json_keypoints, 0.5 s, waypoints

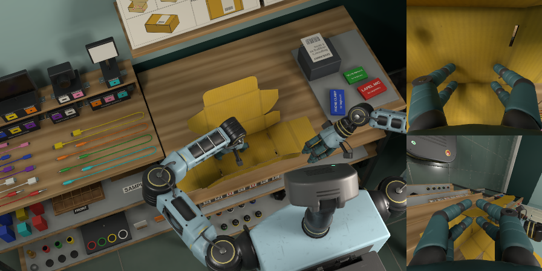R 359 -160 898, -4 71 -70, -11 70 71, 6, tips 18 -11 131, 19 11 131, -19 11 131, -19 -11 131. L 502 74 842, 22 0 -98, -1 100 0, 64, tips 18 41 131, 19 -40 131, -19 -40 131, -19 40 131. Base. Camera -290 302 2504, 46 -9 -88, -32 -94 -8
{"right": {"points": [364.0, -244.8, 982.6, 360.6, -168.7, 889.0, 357.8, -150.9, 907.1], "thumb": [18.4, -11.2, 131.0], "index": [18.6, 10.6, 130.7], "middle": [-18.6, 10.6, 130.8], "ring": [-18.6, -11.0, 130.7]}, "left": {"points": [476.3, 73.1, 958.9, 501.9, 115.8, 841.9, 503.1, 31.6, 841.7], "thumb": [18.3, 40.6, 131.4], "index": [18.6, -39.7, 131.1], "middle": [-18.6, -39.7, 131.0], "ring": [-18.6, 39.9, 130.9]}, "base": [0.0, 0.0, 0.000]}

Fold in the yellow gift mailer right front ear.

{"right": {"points": [374.1, -229.0, 926.4, 365.8, -145.1, 840.1, 366.3, -128.8, 859.6], "thumb": [18.4, -10.8, 131.2], "index": [18.6, 10.9, 130.8], "middle": [-18.6, 10.9, 131.2], "ring": [-18.6, -10.7, 131.0]}, "left": {"points": [477.2, 74.8, 950.6, 503.7, 115.5, 833.7, 504.8, 35.0, 833.6], "thumb": [18.2, 37.9, 131.7], "index": [18.6, -39.0, 131.1], "middle": [-18.6, -39.8, 131.3], "ring": [-18.6, 40.0, 131.2]}}
